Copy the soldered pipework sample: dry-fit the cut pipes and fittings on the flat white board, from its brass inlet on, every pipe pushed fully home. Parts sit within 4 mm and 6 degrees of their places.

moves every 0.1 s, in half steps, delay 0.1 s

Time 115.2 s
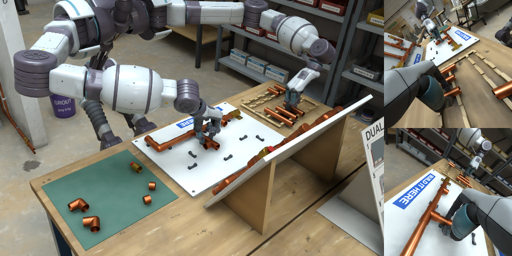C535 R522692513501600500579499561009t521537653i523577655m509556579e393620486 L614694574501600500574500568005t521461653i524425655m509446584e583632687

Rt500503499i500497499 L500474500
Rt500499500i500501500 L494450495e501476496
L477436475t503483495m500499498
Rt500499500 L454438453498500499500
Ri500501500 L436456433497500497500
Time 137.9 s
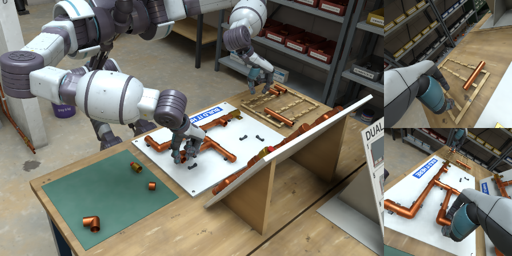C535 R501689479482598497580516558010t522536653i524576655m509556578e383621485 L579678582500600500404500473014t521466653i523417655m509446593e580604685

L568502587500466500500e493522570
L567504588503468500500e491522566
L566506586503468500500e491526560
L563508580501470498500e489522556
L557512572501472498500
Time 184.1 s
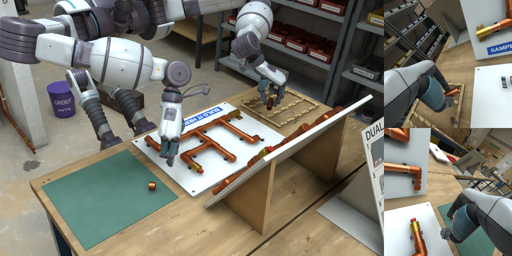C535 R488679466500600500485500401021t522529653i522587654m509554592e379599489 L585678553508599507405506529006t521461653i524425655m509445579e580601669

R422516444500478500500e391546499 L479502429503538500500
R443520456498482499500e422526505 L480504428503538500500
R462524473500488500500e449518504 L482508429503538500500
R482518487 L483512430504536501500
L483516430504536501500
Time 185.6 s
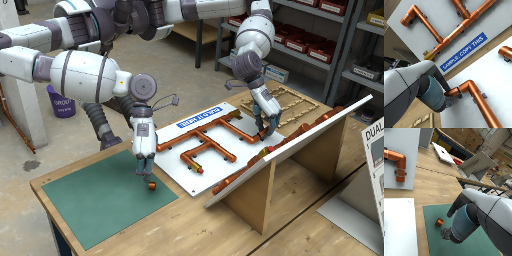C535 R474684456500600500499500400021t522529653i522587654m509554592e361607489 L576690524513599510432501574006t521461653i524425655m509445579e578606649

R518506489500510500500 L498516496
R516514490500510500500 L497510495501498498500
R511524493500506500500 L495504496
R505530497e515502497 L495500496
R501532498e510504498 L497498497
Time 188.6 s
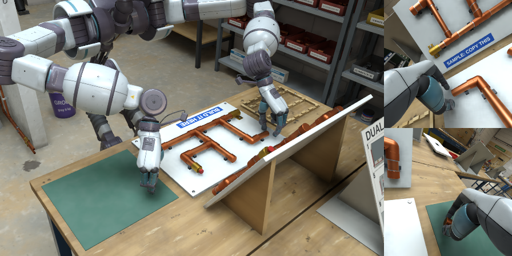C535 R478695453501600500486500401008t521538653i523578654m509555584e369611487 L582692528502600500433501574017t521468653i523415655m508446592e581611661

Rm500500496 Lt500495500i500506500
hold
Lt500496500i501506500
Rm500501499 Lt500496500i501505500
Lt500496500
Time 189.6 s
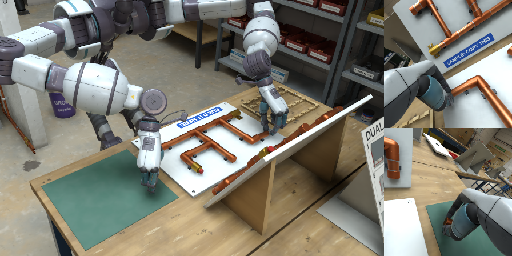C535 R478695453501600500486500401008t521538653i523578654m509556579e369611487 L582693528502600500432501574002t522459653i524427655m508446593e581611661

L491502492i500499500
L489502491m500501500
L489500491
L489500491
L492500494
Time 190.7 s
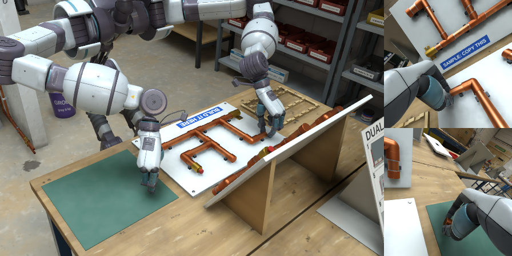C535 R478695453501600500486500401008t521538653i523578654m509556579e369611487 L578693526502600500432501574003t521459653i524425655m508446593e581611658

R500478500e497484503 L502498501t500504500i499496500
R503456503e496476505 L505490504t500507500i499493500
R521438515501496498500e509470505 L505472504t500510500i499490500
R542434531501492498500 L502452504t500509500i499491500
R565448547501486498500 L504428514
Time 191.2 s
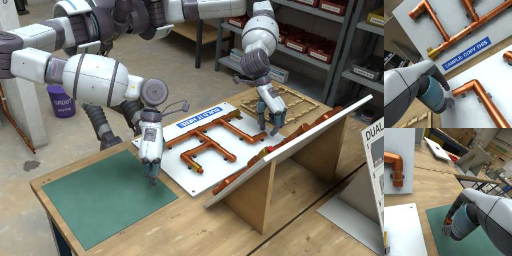C535 R481685455502600500488500401008t521538653i523578654m509556579e370607488 L579689526502600500432501574015t521467653i523417655m508446593e581610658

R578468556501484498500e555480500 L509414529e495460540
R586484563503482497500e567480502 L519420555
R587490564503482497500 L526438580502502501500
R587496564503482497500 L533460597
R590500564503480497500e568500503 L538478603
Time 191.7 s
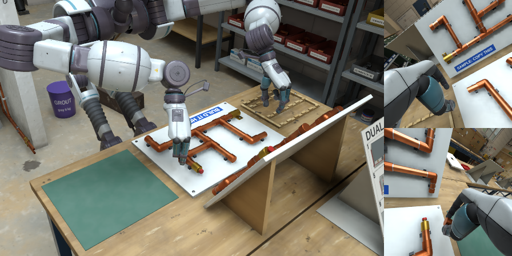C535 R502678471503600502503502400008t521538653i523578654m509556579e384602488 L583670540502600500433501574021t521471653i523413655m508446593e580603672

R589502562501480496500e570494507 L537492605
R587500564501482496500e569496509 L535498606500502503500e492542611
R587498564502482494500e569500509 L535498606e486548612
R587500564502482494500e569502512 L537502608502502501500
R587500564501480496500e568504513 L537500608
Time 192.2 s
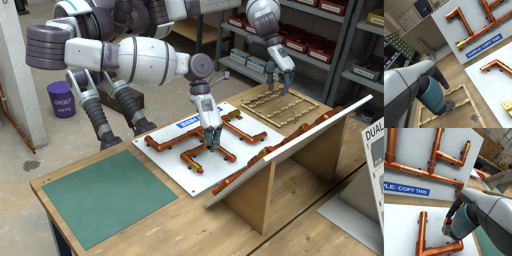C535 R526678488506600505521503402008t521538653i523578654m509556579e403602490 L593668568501600499434501575021t521471653i523413655m508446593e578612702

R587500564501480496500e568504516 L535502606502502501500
R586500563501482496500e571504518 L535500606e465550596
R589500562501482493500e570506520 L537500605e462550591
R589500562501482493500e570510523 L535500601
R587500564502482494500e570510526 L530500591502502501500
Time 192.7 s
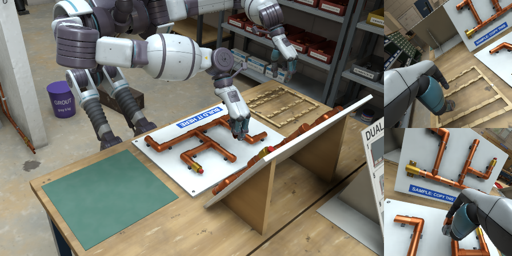C535 R552678506509599507539503408008t521538653i523578654m509556579e426603496 L604668598501600500435501576021t521471653i523413655m508446593e568625733

R586502563501482496500e570512528 L523500572
R587504561500480494500e569514530 L518500552
R586512563501480493500e566518530 L511502528500500500500
R583516560501482493500e564520533
R568530550500486494500e553526527
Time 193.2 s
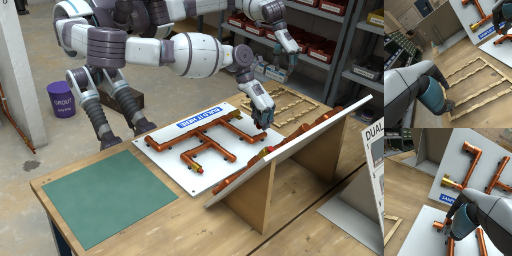C535 R572680522511599509553502415008t521538653i523578654m509556579e442606503 L608668610500600500436500576021t521471653i523413655m508446593e562629742

R548544533500490494500e541530519
R525546516
R506540505
R497522497t503517495
hold
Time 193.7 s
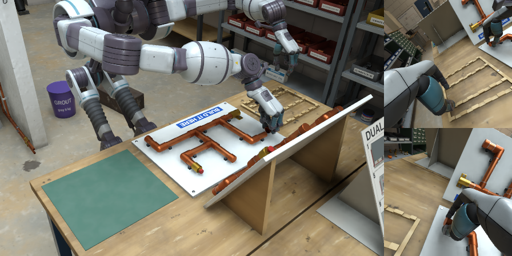C535 R581690528512599510558501418008t521538653i523578654m509556579e451613508 L608668610500600500435500576021t521471653i523413655m508446593e562629742

hold
R500500500
R500502500500498500500
R498506496500494500500
R495508493498492499500
R494506495
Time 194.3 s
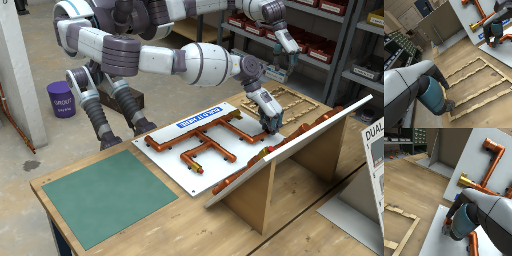C535 R581691528512599510559501420008t522538653i523578654m509556579e450614507 L608668610500600500435500576021t521471653i523413655m508446593e562629742

R494504498501498498500
R496502499
R495502496
hold
R498502499
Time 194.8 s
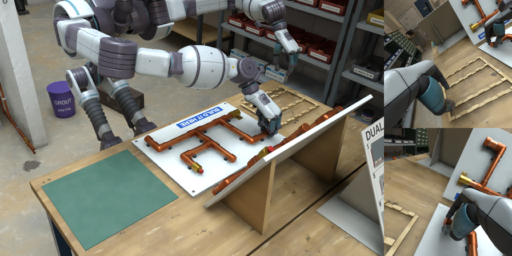C535 R580692527513599510561500421008t522538653i523578654m509556579e448615505 L608668610500600500435500576021t521471653i523413655m508446593e562629742

R498502499
R497502497499500502500
R495502496496500505500
R497500497495500506500
R498500499496500505500
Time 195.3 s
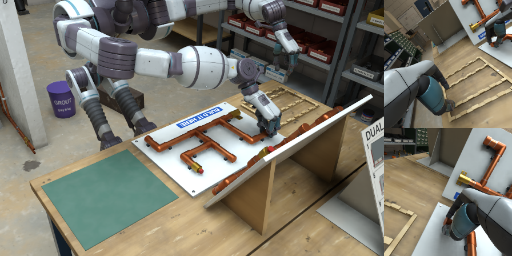C535 R579692526512599509561500421008t522538653i523578654m509556579e448615505 L608668610500600500435500576021t521471653i523413655m508446593e562629742

hold
hold
hold
R498500499495500506500
R496500499491498511500e518482516
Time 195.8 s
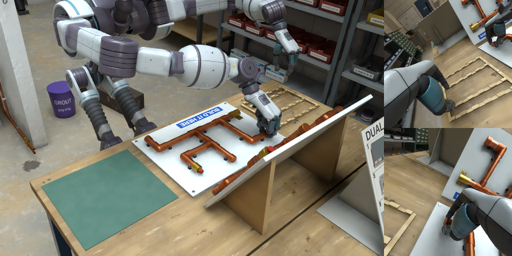C535 R579692526510599508561500421008t522538653i523578654m509556579e449614506 L608668610500600500435500576021t521471653i523413655m508446593e562629742

R496500499491498511500
R494500495492500509500
R492500494495500506500
R494500495496500505500
R495500496
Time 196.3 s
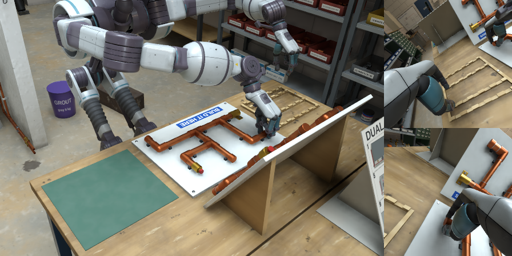C535 R577692525502600501562499422008t522538653i523578654m509556579e452611509 L608668610500600500435500576021t521471653i523413655m508446593e562629742

R497500497
hold
hold
hold
Rt501509498i501492498
Rt499500500i500499500
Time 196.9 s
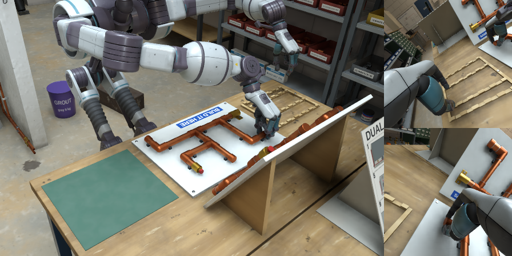C535 R576692524501600500562499422008t522538653i523578654m509556579e452611509 L608668610500600500435500576021t521471653i523413655m508446593e562629742

Rt500499500i500501500
hold
Rt500499500i500501500
hold
Rt500495500i499505500m500500501
Rt500493500i499507500m500499506
Rt500495500i499505500m500498509
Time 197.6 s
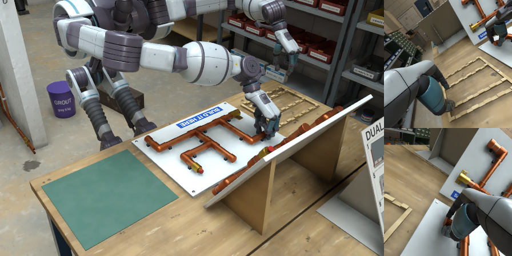C535 R576692524501600500562499422014t522535653i523582655m509556579e452611509 L608668610500600500435500576021t521471653i523413655m508446593e562629742

Rm500498509
Rm499500507
Rm500500503
R500488500m500500503
R500466500m500501502
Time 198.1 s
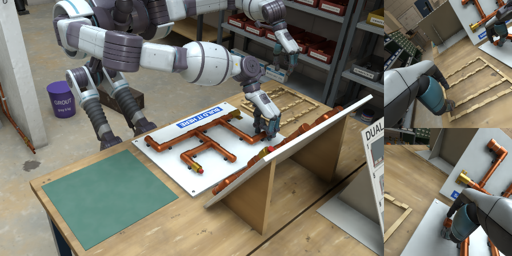C535 R576692524501600500562499422020t522530653i522587655m509554590e452611509 L608668610500600500435500576021t521471653i523413655m508446593e562629742

R497438500e490464502 Le501500498
R492414503e485450503
R474404506m500500501e471444497
R448414511e454446487
R426440516e442454479
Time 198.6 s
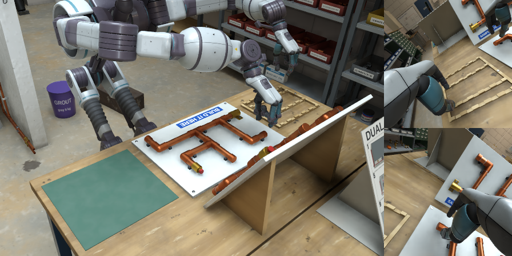C535 R574676525501600500562499422021t522530653i522587655m509554592e448601508 L608668610500600500435500576021t521471653i523413655m508446593e562629742

R415468520502500501500e436468474
R418492519e444482476
R435502515502500504500
R458502509
R480504504
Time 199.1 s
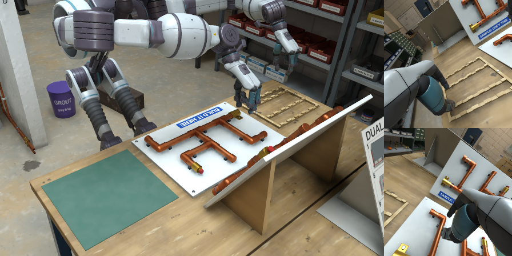C535 R554667529501600500562499421020t522530653i522587655m509554593e433593502 L607668610500600500435500576021t521471653i523413655m508446593e562629742

hold
hold
hold
R500500500
hold
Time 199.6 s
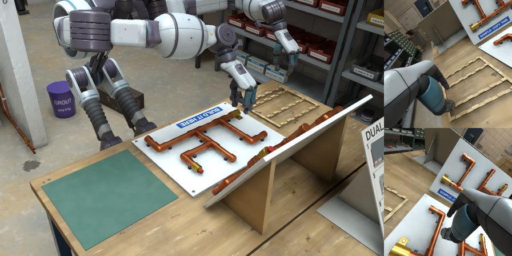C535 R552667530500600500562500421020t522530653i522587655m509554593e431593502 L608668610500600500435500576021t521471653i523413655m508446593e562629742

hold
hold
hold
hold
hold
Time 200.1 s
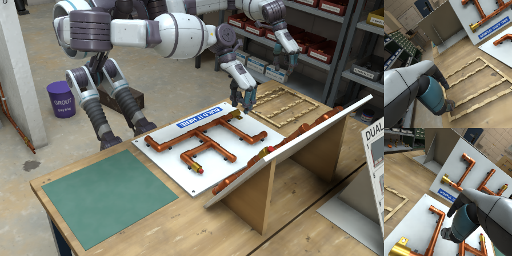C535 R552667530500600500562500421020t522530653i522587655m509554593e431593502 L608668610500600500435500576021t521471653i523413655m508446593e562629742

hold
hold
hold
hold
hold
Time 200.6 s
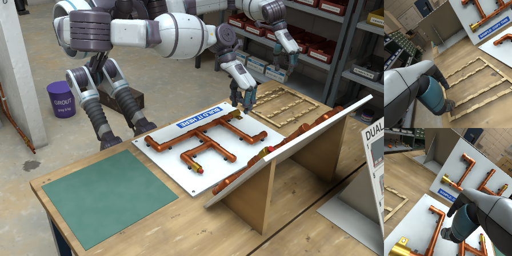C535 R552667530500600500562500421020t522530653i522587655m509554593e431593502 L608668610500600500435500576021t521471653i523413655m508446593e562629742

done
